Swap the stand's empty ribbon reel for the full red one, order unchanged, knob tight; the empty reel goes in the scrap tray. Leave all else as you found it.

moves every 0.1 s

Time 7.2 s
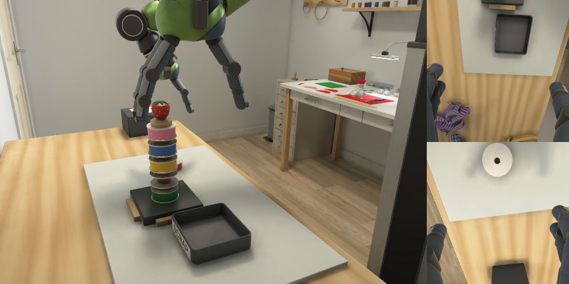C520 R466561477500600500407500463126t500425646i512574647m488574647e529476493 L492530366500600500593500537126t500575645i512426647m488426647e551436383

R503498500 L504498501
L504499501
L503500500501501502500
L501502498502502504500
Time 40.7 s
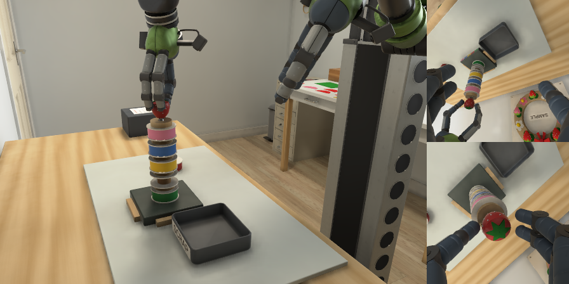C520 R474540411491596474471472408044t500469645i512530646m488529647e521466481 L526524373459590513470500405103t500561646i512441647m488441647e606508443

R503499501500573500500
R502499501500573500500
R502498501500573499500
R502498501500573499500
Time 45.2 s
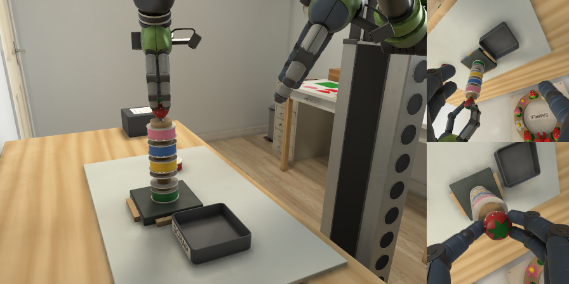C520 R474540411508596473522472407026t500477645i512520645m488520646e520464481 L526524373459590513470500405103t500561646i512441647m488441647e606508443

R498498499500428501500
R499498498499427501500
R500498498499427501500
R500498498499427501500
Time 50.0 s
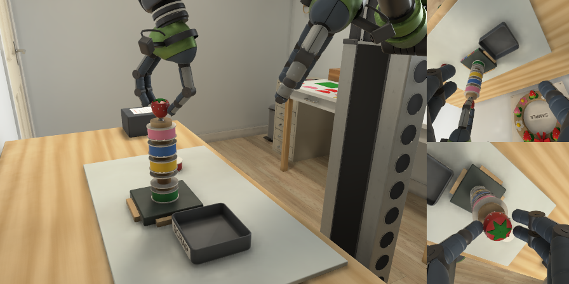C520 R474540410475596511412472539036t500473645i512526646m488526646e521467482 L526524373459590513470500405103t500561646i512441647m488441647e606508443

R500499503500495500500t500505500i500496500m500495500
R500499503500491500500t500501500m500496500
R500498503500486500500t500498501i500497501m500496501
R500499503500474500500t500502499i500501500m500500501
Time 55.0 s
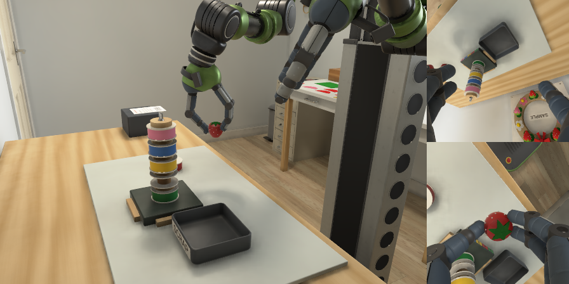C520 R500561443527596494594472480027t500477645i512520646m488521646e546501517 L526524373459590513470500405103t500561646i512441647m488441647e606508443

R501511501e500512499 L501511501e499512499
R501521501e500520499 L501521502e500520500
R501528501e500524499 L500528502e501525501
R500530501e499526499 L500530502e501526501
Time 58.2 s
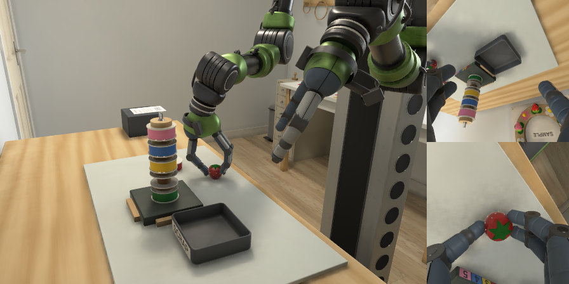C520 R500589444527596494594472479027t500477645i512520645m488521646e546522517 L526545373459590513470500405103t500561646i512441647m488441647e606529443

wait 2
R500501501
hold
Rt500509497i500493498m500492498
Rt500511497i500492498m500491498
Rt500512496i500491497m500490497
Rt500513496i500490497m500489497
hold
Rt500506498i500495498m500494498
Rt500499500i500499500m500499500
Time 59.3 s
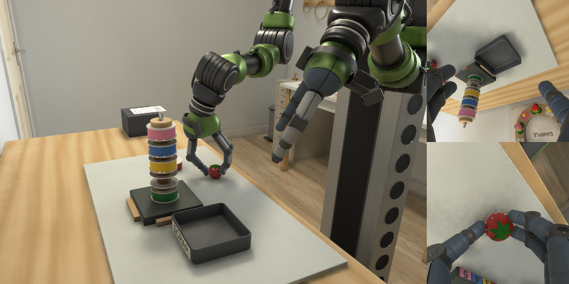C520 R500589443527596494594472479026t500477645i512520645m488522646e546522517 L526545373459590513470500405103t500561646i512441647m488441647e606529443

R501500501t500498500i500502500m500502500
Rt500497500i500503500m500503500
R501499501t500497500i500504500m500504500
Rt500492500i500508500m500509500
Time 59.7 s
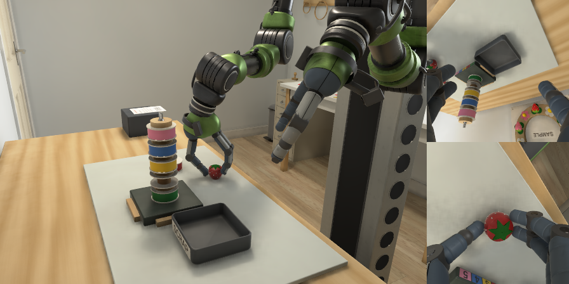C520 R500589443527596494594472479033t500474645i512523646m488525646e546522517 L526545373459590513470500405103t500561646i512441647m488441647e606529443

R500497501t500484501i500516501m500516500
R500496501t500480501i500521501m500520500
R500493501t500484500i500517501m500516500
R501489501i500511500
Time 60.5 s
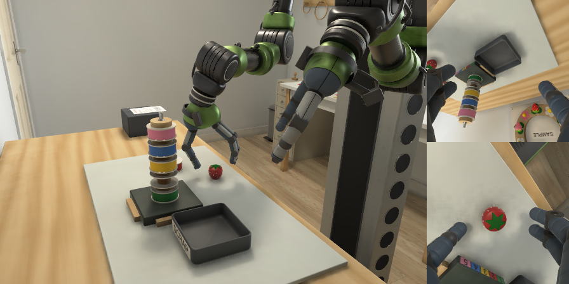C520 R500583443527596493594473479078t500452645i512547647m488547647e546522518 L526545373459590513470500405103t500561646i512441647m488441647e606529443

R483470496487499508500
R475474493481498511500
R469481491477497513500 L500499502
R465484490474497514500
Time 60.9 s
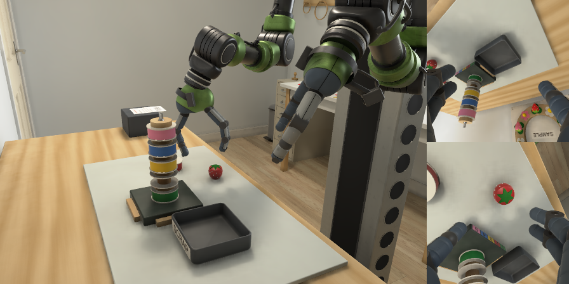C520 R492574440516596475597480485078t500452645i512547647m488547647e548525523 L526545373458590513470500405103t500561646i512441647m488441647e606529443

R464485489472496514500
R464485489471495514500
R466486486472494513500
R470488483475494511500
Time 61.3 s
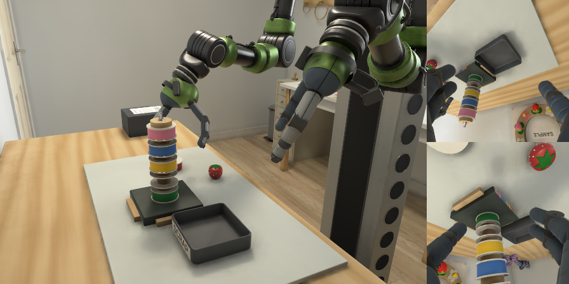C520 R479568435504584446600493496078t500452645i512547647m488547647e550526531 L526545373459590513470500405103t500561646i512441647m488441647e606529443

R478491480480495508500
R487494480
R494497484494499502500
R499498490
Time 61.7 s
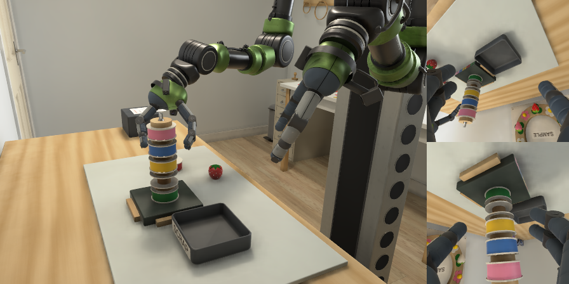C520 R473566428501574433600500501078t500452645i512547647m488547647e549526530 L526545373459590513470500405103t500561646i512441647m488441647e606529443

hold
R501499500
hold
hold
R501500497
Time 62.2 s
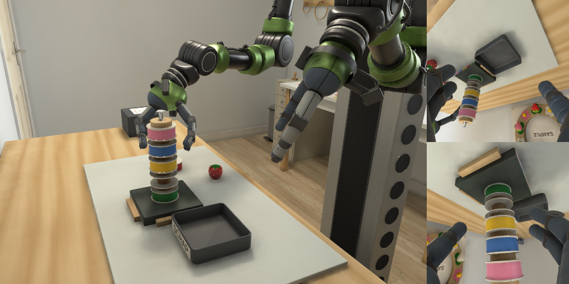C520 R473566427501573432600500501078t500452645i512547647m488547647e548526530 L526545373459590513470500405103t500561646i512441647m488441647e606529443

R501502491
R501504481
R501506474499500501500
R501504470
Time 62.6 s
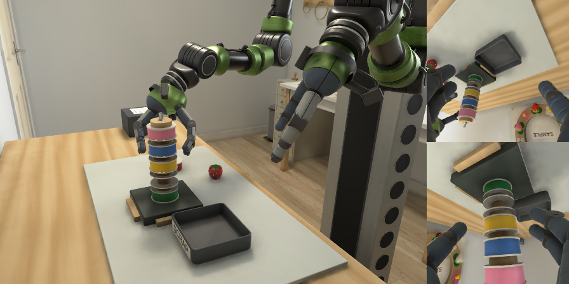C520 R473567421501573432600500501078t500452645i512547647m488547647e546525526 L526545373459590513470500405103t500561646i512441647m488441647e606529443

R501504473
R501502478
R501501485
R501500492
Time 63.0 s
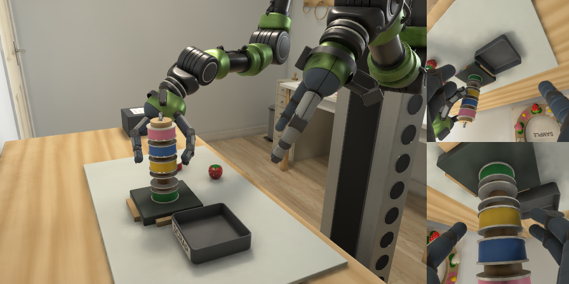C520 R473569413500573432600501501078t500452645i512547647m488547647e543523520 L526545373459590513470500405103t500561646i512441647m488441647e606529443

hold
hold
hold
R501499502500499499500t500505500i500496500m500496500
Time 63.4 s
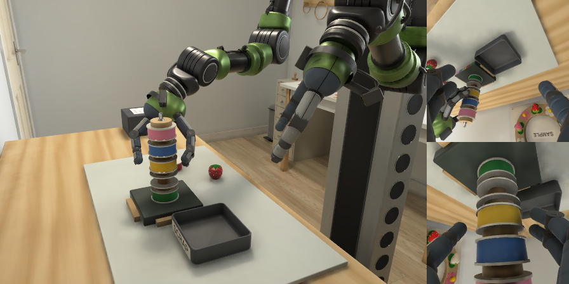C520 R473569412500573431600501501078t500452645i512547647m488547647e543522519 L526545373459590513470500405103t500561646i512441647m488441647e606529443

R501499502501499499500t500513500i500488500m500488500
Ri500488500m500488500
Rt500512500i500488500m500488500
Rt500503500i500498500m500498500
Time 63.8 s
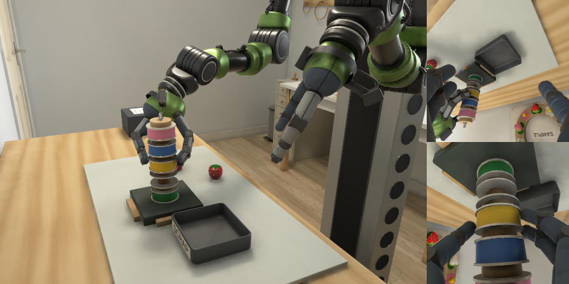C520 R473569412501573432600500502053t500465645i512535647m488535647e543522519 L526545373459590513470500405103t500561646i512441647m488441647e606529443

Rt500507499i500495499m500495499
Rt500513497i500491498m500491498
Rt500516496i500488498m500488498
R501495501
R501490501t500516497i500486498m500486498
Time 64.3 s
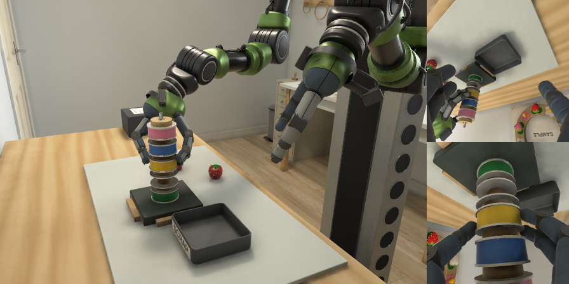C520 R473568412501573432600500502050t500467645i512535646m488534646e543522519 L526545373459590513470500405103t500561646i512441647m488441647e606529443

R501481501
R500472501
R500462501
R500455501
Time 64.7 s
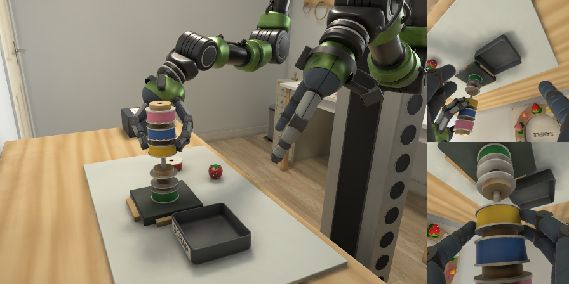C520 R473558412501573432600500501050t500467645i512534647m488534647e543522519 L526545373459590513470500405103t500561646i512441647m488441647e606529443

R501451501t500514497i500488498m500488498
R501451501
R501455501t500513497
R500461501
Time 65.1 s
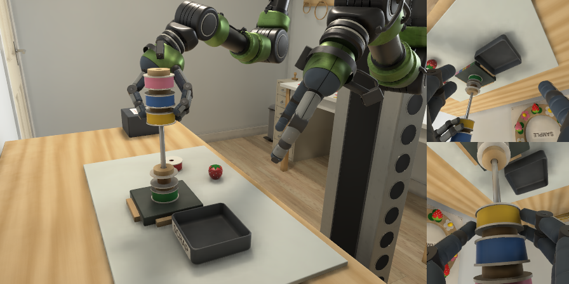C520 R473544412501573432600500501050t500467645i512534647m488534647e542521518 L526545373459590513470500405103t500561646i512441647m488441647e606529443

R500471501
R501480501
R501489501
hold
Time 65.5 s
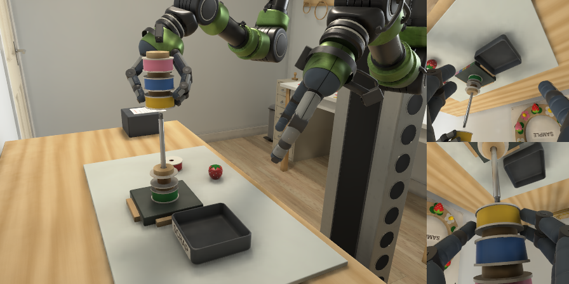C520 R473536412501573432600500501050t500467645i512534647m488534647e540521516 L526545373459590513470500405103t500561646i512441647m488441647e606529443

hold
hold
R498499505500501500500 L497502505t500496500i500504500m500504500
R495499509500502500500 L493505511t500489500i500512500m500512500
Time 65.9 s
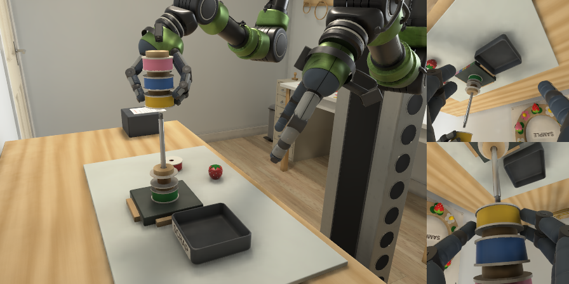C520 R473536412501574432600500501050t500467645i512534647m488534647e540520516 L526545374458590513470500405099t500559646i512442646m488442646e606529443

R490499516500503500500 L484511520500499500500t500489500i500512500m500512500
R484499523499505500500 L476517529500498500500t500489500i500512500m500512500
R477499532499507500500 L467522537500497500500t500497500i500503500m500503500
R471499539500509500500 L463525542500497500500t500488499i500510500m500510500
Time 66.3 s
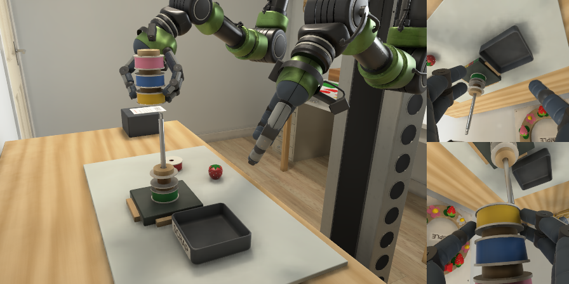C520 R467536420497573432600499495050t500467645i512534647m488534647e540521519 L517551383459590512472500404077t500548646i512454646m488454646e608529445

R466499545500510500500 L460527545500497500500t500499500i500502500m500502500
R464499548500511500500 L460528545500497500500t500490500i500509500m500509500
R463500550500511500500 L460529543500497501500t500502500i500498500m500498500
R463499550500511501500 L460530540500497501500
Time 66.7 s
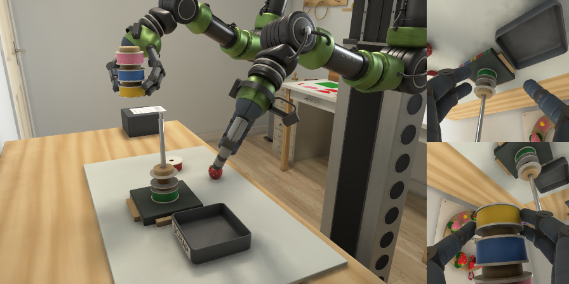C520 R456536434489573433599499484050t500467645i512534647m488534647e539523525 L505560397458590511475500403064t500541646i512460647m488460647e608529446

R463499550500511501500 L461531534
R463499549500511500500 L464530527
R462499549501512500500 L472525517
R462499549501512500500 L481517510
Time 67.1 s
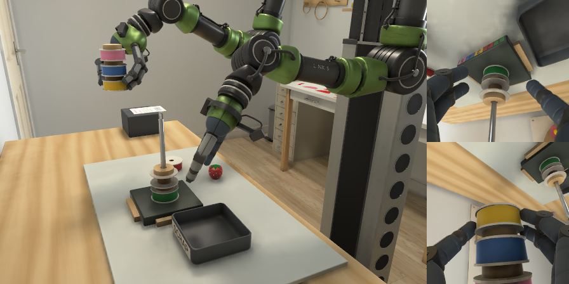C520 R441536454479573435595499469050t500467645i512534647m488534647e538523529 L491572407458590510477500403071t500545645i512456647m488456647e602529444

R463499549500512500500 L491509504
R463499549500511500500 L497503502
R464499549500511501500
R463499549500511501500
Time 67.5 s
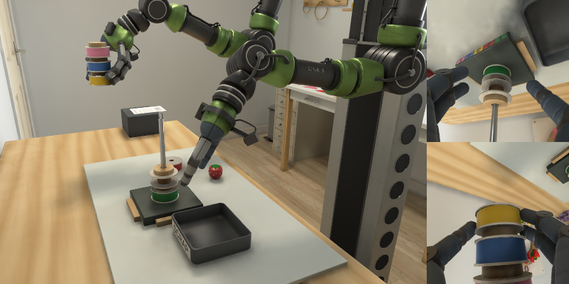C520 R427536471471573438590500457050t500467645i512534647m488534647e534523532 L489573408458590510477500403071t500545645i512456647m488456647e600528444

R464499548500511500500
R466499545500511500500
R471498538501509500500
R477499531501508500500
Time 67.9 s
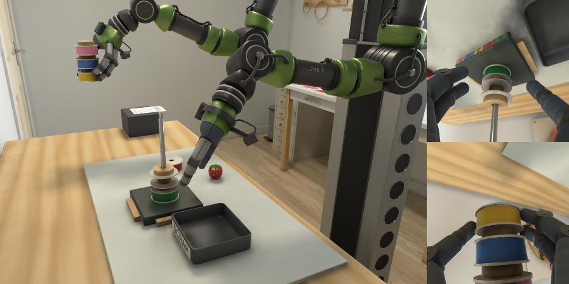C520 R416536486464573442585499447050t500467645i512534647m488534647e529521535 L489573408458590510477500403071t500545645i512456647m488456647e600528444

R484498522
R491499515500504501500
R496499508
hold
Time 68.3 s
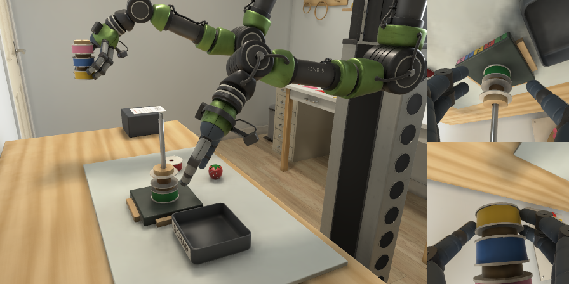C520 R412536491461573444582500443050t500467645i512534647m488534647e527521536 L489573408458590510477500403071t500545645i512456647m488456647e600528444

hold
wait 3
R502498499
L501499499
R502498499
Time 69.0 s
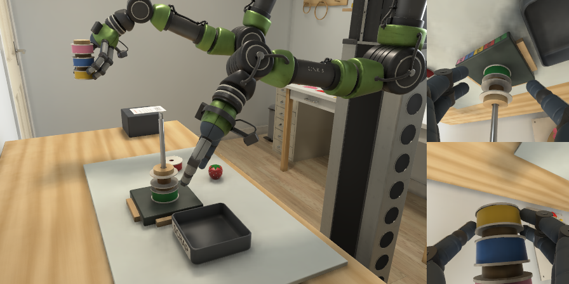C520 R412536490461573444582500443050t500467645i512534647m488534647e527521536 L489573408458590510477500403071t500545645i512456647m488456647e600528444

hold
hold
hold
L497501501
L491502502500499500500
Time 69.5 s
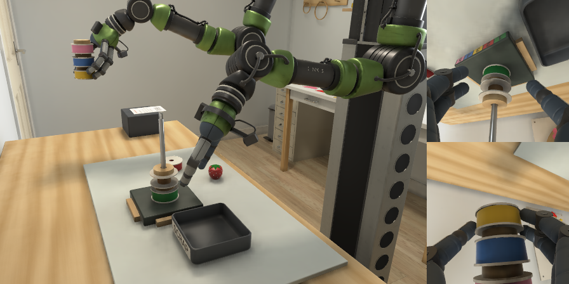C520 R412536490461573444582500443050t500467645i512534647m488534647e527521536 L489573407458590510477500403071t500545645i512456647m488456647e600528444

L481505504
L473506506
L471507507
L473505507
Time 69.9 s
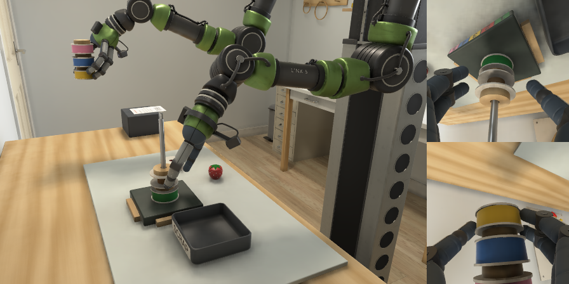C520 R412536490461573444582500443050t500467645i512534647m488534647e527521536 L480576409458590510478500402071t500545645i512456647m488456647e592527442

L480503505
L485501504
L492500502
hold
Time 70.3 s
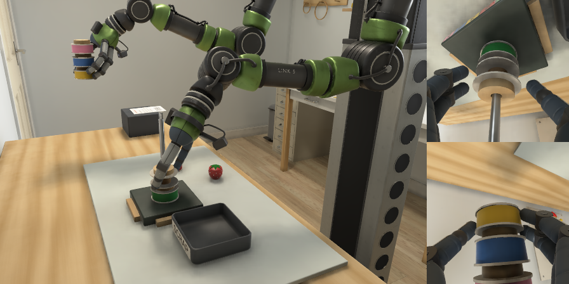C520 R412536490461573444582500443050t500467645i512534647m488534647e527521536 L474577411458590510478500402071t500545645i512456647m488456647e587526441

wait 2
Lt500496500i500504500m500504500
L502499500499500500500t500488500i500512500m500512500
Lt500488500i500512500m500512500
Lt500488500i500512500m500512500
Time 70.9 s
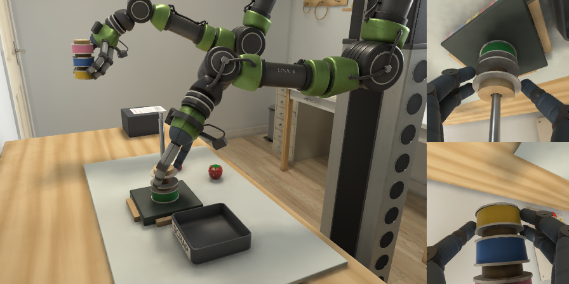C520 R412536490461573444582500443050t500467645i512534647m488534647e527521536 L475577411458590509478499402051t500535645i512466647m488466647e587526441

Lt500498500i500502500m500502500
Lt500496499i500502499m500503499
Lt500493498i500503499m500506498
Li500504499m500507499
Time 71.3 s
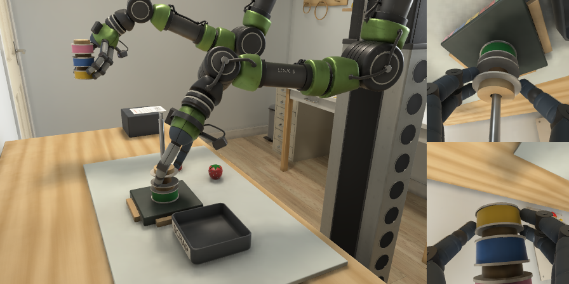C520 R412536490461573444582500443050t500467645i512534647m488534647e527521536 L474577411458590509478499402046t500532645i512470646m488466646e587526441

Lt500492499i500505500m500509499
L501498500
L502494500t500493499i500504500m500510499
L502489500t500492499i500504499m500511498
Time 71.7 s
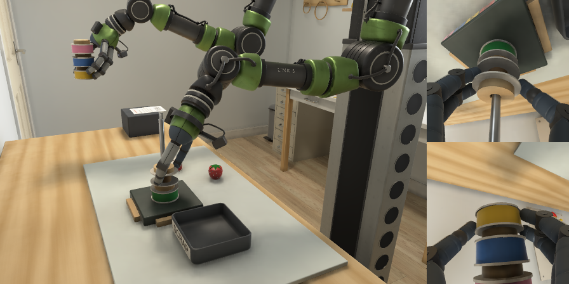C520 R412536490461573444582500443050t500467645i512534647m488534647e527521536 L474576411458590509478499402044t500531645i512472646m488467647e587526441

L502479500
L501471500
L501468500500500499500
L501471500499500497500
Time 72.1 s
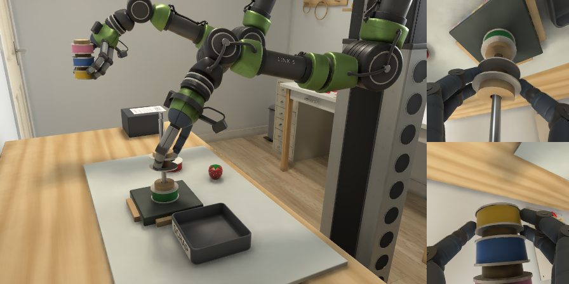C520 R412536490461573444582500443050t500467645i512534647m488534647e527521536 L474567411458590509478499402042t500529645i512472646m488467647e586526441

L501475500498500493500
L500478500497500488500
L499477500497500483500
L498475500496500480500
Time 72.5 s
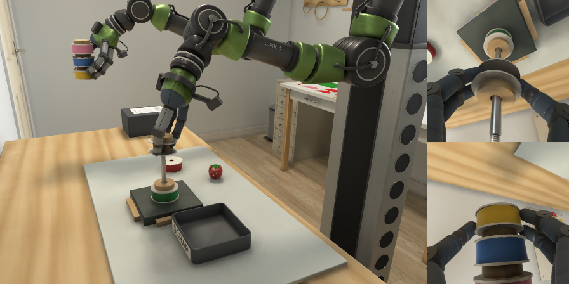C520 R412536490461573444582500443050t500467645i512534647m488534647e527521536 L474559411472596506478500402040t500528645i512472646m488469646e579524441

L498474500495500480500t500495499i500505499
L498475501495500480500
L499478501496500483500
L500480500497500486500m500506499
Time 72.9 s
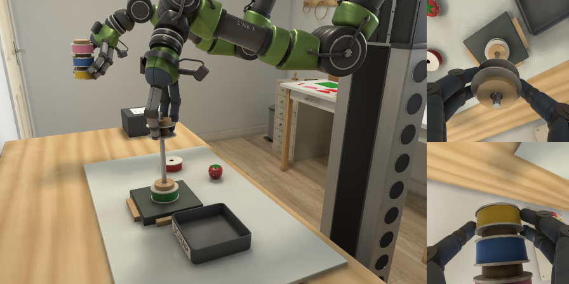C520 R412536490461573444582500443050t500467645i512534647m488534647e527521536 L474552411492600501478499402039t500528645i512472646m488471646e565518440

L501477500
L501471500499500496500t500493499i500507499m500507499
L501464500
L502463499
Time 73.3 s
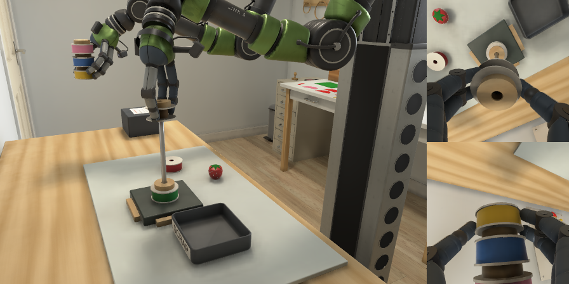C520 R412536490461573444582500443050t500467645i512534647m488534647e527521536 L474542411499600499478499403037t500528645i512473646m488473646e560515440

L506468494500501500500t500494499i500505500m500505500
L511478487i500504500m500504500
L520490476500503499500t500495499
L526500467500504500500t500496499i500503499m500503499
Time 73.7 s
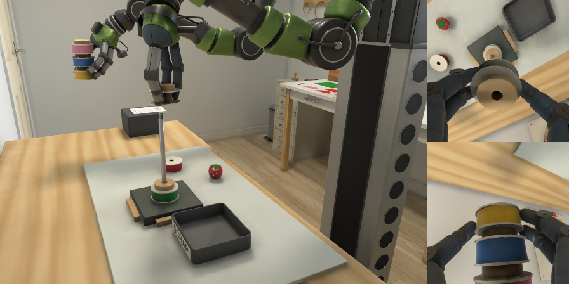C520 R412536490461573444582500443050t500467645i512534647m488534647e527521536 L478535406500600499476499403038t500528645i512473646m488472647e559514438

L532508459500505500500t500497499
L535514457500504500500t500498500i500502500
L534524459500504500500
L530534463500503500500t500496500i500503500
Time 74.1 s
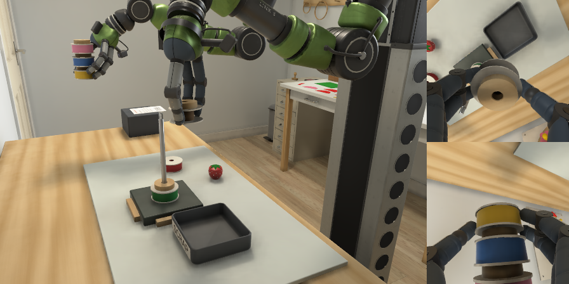C520 R412536490461573444582500443050t500467645i512534647m488534647e527521536 L489541391500600499471499404039t500529645i512473646m488472646e568519434

L524544471t500495499i500505499
L518550477500501500500i500504499
L514554483500501500500t500496499i500503499
L512554487
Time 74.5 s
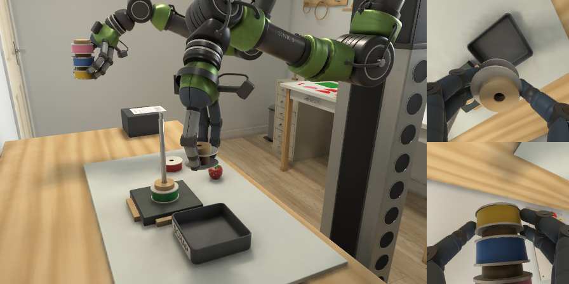C520 R412536490461573444582500443050t500467645i512534647m488534647e527521536 L494558383500600500469500405038t500528645i512473646m488472646e577522433

L510550490m500502500
L508542492
L507531494m500503500
L505520496
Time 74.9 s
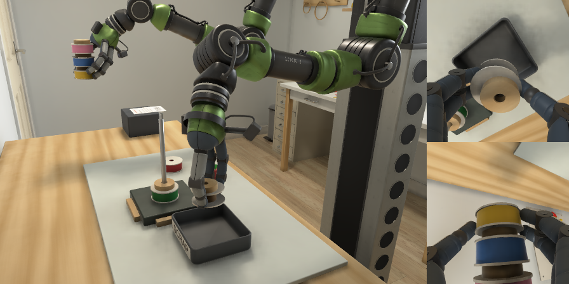C520 R412536490461573444582500443050t500467645i512534647m488534647e527521536 L497572380500600500469500405038t500528645i512473646m488472647e581524433

L503510498t500498500i500502500m500502500
hold
hold
hold
L501504500
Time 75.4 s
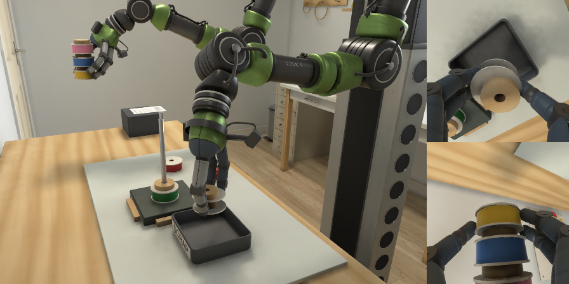C520 R412536490461573444582500443050t500467645i512534647m488534647e527521536 L497574380500600500469500405039t500529646i512473646m488472647e581524433

L501512501500501501500
L501524501
L502534501500502500500
L502535501
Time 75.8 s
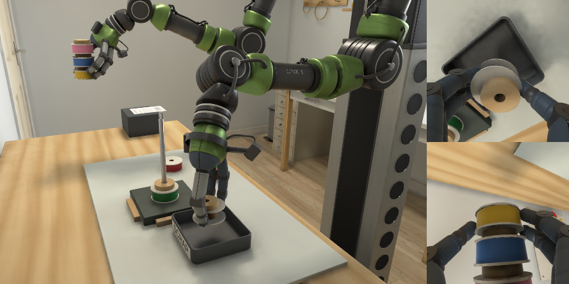C520 R412536490461573444582500443050t500467645i512534647m488534647e527521536 L497581380500600500468500405039t500529646i512473646m488472647e582524434

L502529501
L501520500
L501512500
L501506500
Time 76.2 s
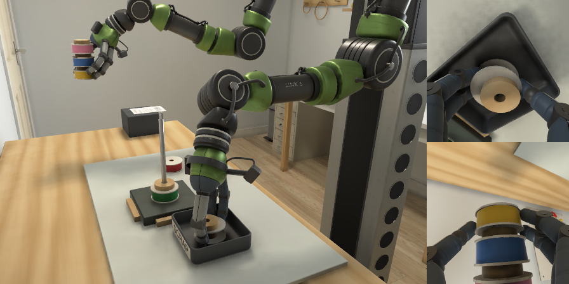C520 R412536490461573444582500443050t500467645i512534647m488534647e527521536 L497590380500600500467500406039t500529646i512473646m488472647e581524433

hold
hold
hold
Lt500498500m500501500
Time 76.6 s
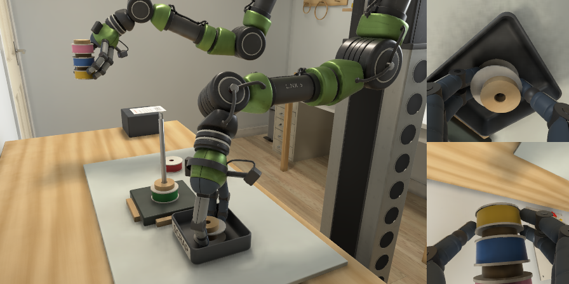C520 R412536490461573444582500443050t500467645i512534647m488534647e527521536 L497590380500600500467500406039t500529646i512473646m488472647e581524433

L501499500t500499500i500501500
L501498500t500501500i500499500m500499500
Lt500502500i500498500m500498500
L501497501t500504500i500496500m500496500
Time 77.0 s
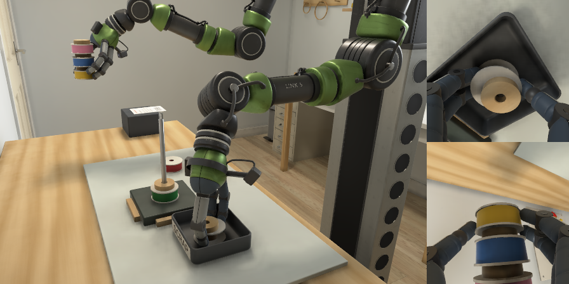C520 R412536490461573444582500443050t500467645i512534647m488534647e527521536 L497590380500600500467500406042t500531646i512472646m488471647e581524433

L501497501t500504500i500495500m500495500
L501497501t500511500i500487500m500490500
L501497500t500509500i500489501
L501495500i500493501
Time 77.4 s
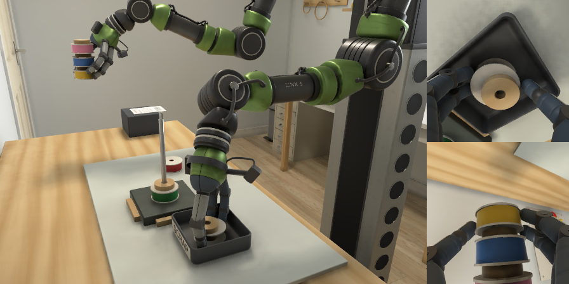C520 R412536490461573444582500443050t500467645i512534647m488534647e527521536 L497589380500600500467500406061t500540646i512460647m488462647e581524433

L501491500i500498500
L501485500
L501480500
L501476501
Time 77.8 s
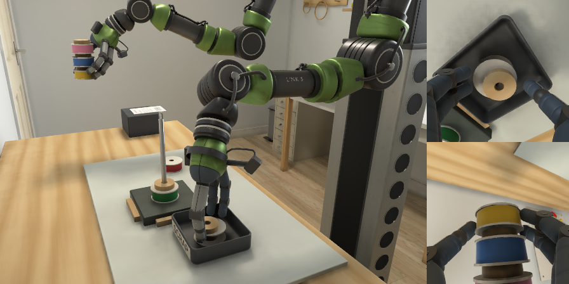C520 R412536490461573444582500443050t500467645i512534647m488534647e527521536 L497584380500600499467499406063t500541646i512460646m488461647e582524434

L501473501
L501474501
L501477500
L501485500
